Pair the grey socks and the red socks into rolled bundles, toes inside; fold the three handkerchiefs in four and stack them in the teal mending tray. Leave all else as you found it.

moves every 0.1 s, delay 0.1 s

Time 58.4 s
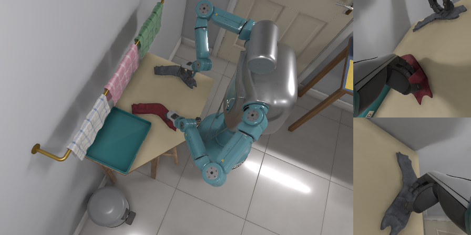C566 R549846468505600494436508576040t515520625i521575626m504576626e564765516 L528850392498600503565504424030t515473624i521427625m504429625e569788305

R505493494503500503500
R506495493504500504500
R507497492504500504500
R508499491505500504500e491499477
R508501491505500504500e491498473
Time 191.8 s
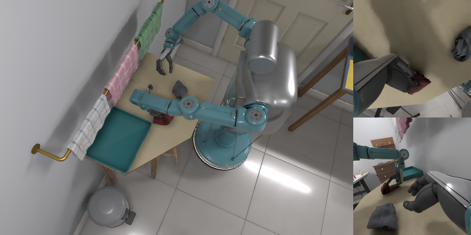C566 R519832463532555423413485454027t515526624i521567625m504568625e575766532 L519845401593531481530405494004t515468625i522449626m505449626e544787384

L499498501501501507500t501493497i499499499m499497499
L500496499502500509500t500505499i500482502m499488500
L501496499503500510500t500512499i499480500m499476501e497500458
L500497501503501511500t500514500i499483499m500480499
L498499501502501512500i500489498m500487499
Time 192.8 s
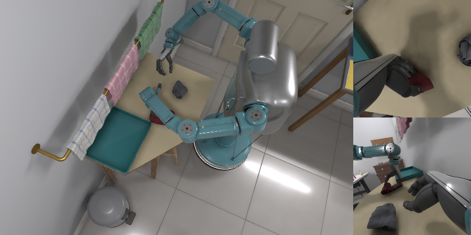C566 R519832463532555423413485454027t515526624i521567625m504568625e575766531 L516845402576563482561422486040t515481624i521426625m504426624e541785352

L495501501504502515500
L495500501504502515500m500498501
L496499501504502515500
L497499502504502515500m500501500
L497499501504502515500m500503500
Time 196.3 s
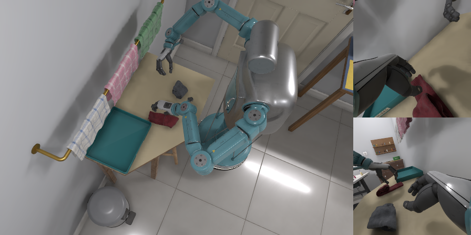C566 R519832463532555423413485454027t515526624i521567625m504568625e575766532 L511837403481598508591521464040t515481624i521426626m504425626e556787318

hold
hold
hold
L509498494499503498500
L518497489499505497500
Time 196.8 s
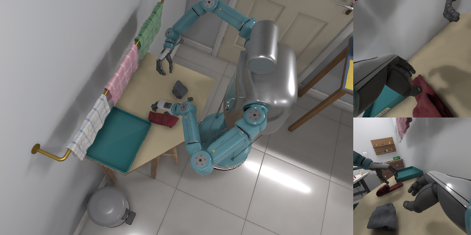C566 R519832463532555423413485454027t515526624i521567625m504568625e575766532 L512837402481598508591520464040t515481624i521426626m504425626e556787318

L522496486499506496500
L523498486498506496500
L521501486498505497500
L520505487499505499500
L518508488500504500500
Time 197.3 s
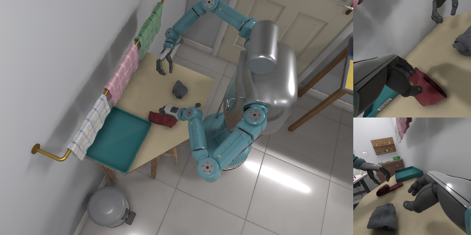C566 R519832463532555423413485454027t515526624i521567625m504568625e575766532 L523836395487599506588514454040t515481624i521426626m504425626e563784309

L516511490501504502500
L513516492503503504500
L509519494504501507500
L507522495505500509500
L505522497505500509500e513511495
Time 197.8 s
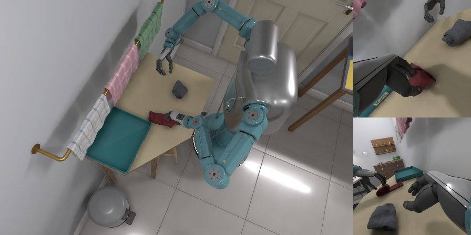C566 R519832463532555423413485454027t515526624i521567625m504568625e575766532 L529843391480597511584523451040t515481624i521426626m504425626e572786302

L503515498504501506500
hold
L500501500500500500500
hold
hold
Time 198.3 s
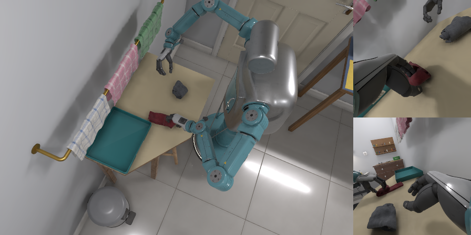C566 R519832463532555423413485454027t515526624i521567625m504568625e575766532 L530848390474595516582531451040t515481624i521426626m504425626e576789301

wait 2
L499501501499500499500t500497500i500504500m500504500
L497503501499500498500t500495500i500506500m500506500
L497503502500500500500i500506500
L498501502501500503500t500496500i500506500m500506500
L498501501502500505500t500496500i500506500m500506500
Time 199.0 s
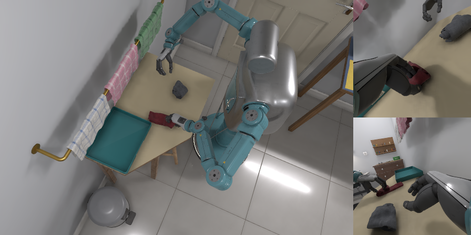C566 R519832463532555423413485454027t515526624i521567625m504568625e575766532 L529849391474595516582530451031t515477624i521431626m504431626e575789302

L498501501503500506500t500496500i500506500m500506500
L498501501504500507500t500496500i500507500m500506500
L498501501505500508500t500496500i500507499m500506499
L498502500506500509500t500495500i500507499m500506499
L499502500507500511500t500495500i500507500m500506500
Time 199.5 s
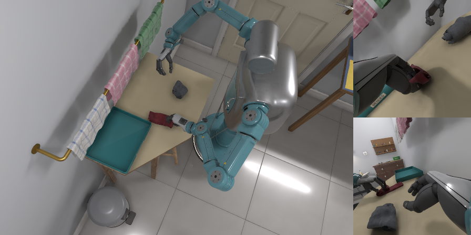C566 R519832463532555423413485454027t515526624i521567625m504568625e575766532 L528849392462590522577544454017t515472624i521440626m504439625e577792301

L499502500506500511500t500495500i500505500m500505500
L498502501505500510500t499495500i500506500m500505500
L497501502503500506500t499494500i500508499m500506499
L497500502t499494499m500507499
L496499502t499498499i499508498m500507499
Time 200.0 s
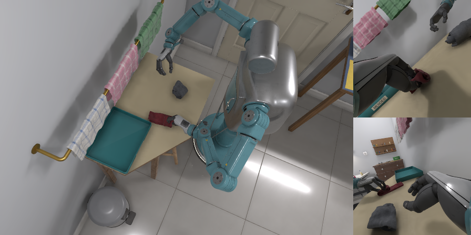C566 R519832463532555423413485454027t515526624i521567625m504568625e575766532 L527849392450581530570558458008t516468625i522446627m504445626e582797301

L496498502i499504499m500507499
Lt500494499i499505499m500502499
Lt500488498i499506498m500502498
L499500500t500484496i499509497m500503497
Lt500483495i499510496m501505497
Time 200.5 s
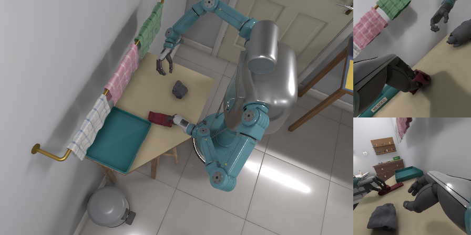C566 R519832463532555423413485454027t515526624i521567625m504568625e575766532 L526848393450581530570558458006t516469626i521448626m504448626e581797301

Li499511496
hold
Lm500505498
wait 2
L499497500498500495500
L499493500495500490500
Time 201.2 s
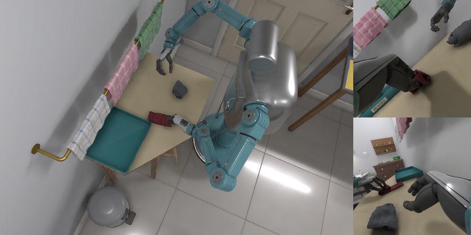C566 R519832463532555423413485454027t515526624i521567625m504568625e575766532 L526848393450582530570558458005t516468625i521448626m504448626e581797301

L500491501493500488500
L500491501493500488500
L500491501493500487500
L500490501492499486500
L501491501492498486500e480485507
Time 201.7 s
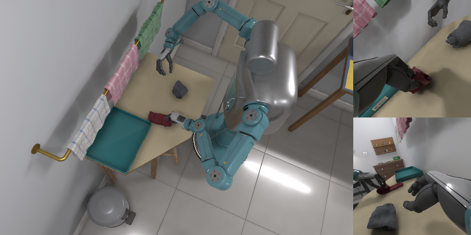C566 R519832463532555423413485454027t515526624i521567625m504568625e575766532 L526844393469593518581536453005t516468625i521449626m504448626e575791302

L502491501492498485500
L502491501492497484500
L502491502492497484500
L501492501492497485500
L500493501493497485500
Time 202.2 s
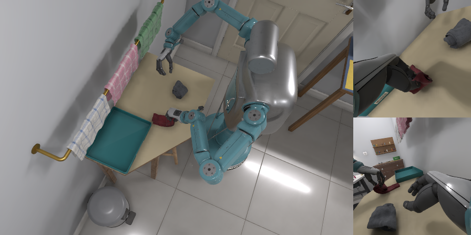C566 R519832463532555423413485454027t515526624i521567625m504568625e575766532 L528840393495600503588506453004t515468625i521449626m504448626e565784307

L499494501493496485500
L497495502493496485500
L496496503494496486500
L495497503495496486500
L493497503495496487500
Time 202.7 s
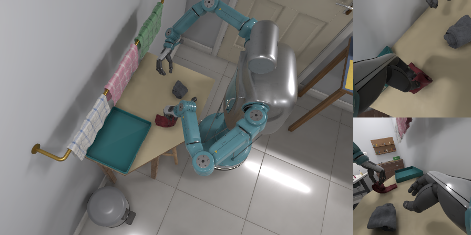C566 R519832463532555423413485454027t515526624i521567625m504568625e575766532 L528837393521597491589477460004t515468625i521449626m504448626e556780315

L492498503494496487500
L490501503494497486500
L488503504495497486500e485495522
L486505504495497486500
L485505504495497486500
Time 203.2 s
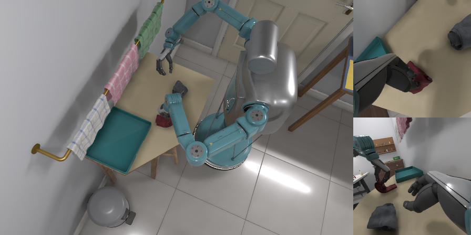C566 R519832463532555423413485454027t515526624i521567625m504568625e575766532 L524837395545588483582452470004t515468625i521449626m504448626e549778325

L485507505496497486500
L485508505496496487500
L486509504496496487500
L486510503496497487500
L486512503496497487500
